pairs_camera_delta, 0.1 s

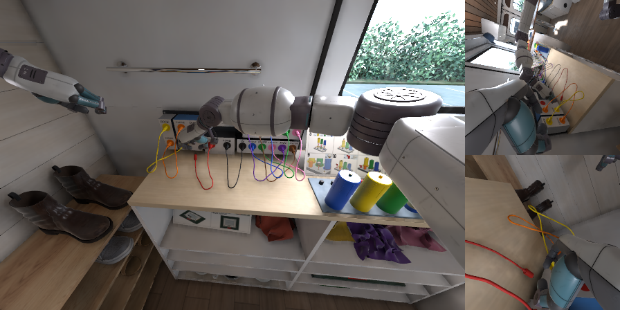R -172 -32 728, 2 44 90, -100 1 2, 14, tips 24 34 133, 26 82 135, 9 54 93. L -438 -139 493, 5 24 97, -100 -5 6, 13, tips 24 -35 133, 26 -82 135, 9 -54 93. Base. Head 0 35. Camera 455, 0 -81 -58

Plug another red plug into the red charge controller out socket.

R: position x=-5 y=+17 z=+12 rotation rx=+0.5 ry=-1.6 rz=-1.1 grip=-1 thumb thumb_x=+1 thumb_y=+0 thumb_z=+0 index index_x=+0 index_y=+0 index_z=+0 middle middle_x=+0 middle_y=+0 middle_z=+0 | L: position x=+0 y=+0 z=+0 grip=+1 thumb thumb_x=+1 thumb_y=+0 thumb_z=+0 index index_x=+0 index_y=+1 index_z=+0 middle middle_x=+0 middle_y=+0 middle_z=+0
